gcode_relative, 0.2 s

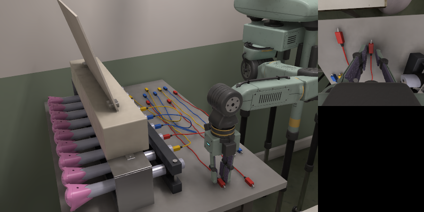R 730 296 27, 0 0 -100, 97 -24 0, 23. Base. Camera 1235 771 600, -48 -75 -45, -83 56 -4

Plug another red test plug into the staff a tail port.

G91 G1 X-0.1 Y-0.1 Z-4.4
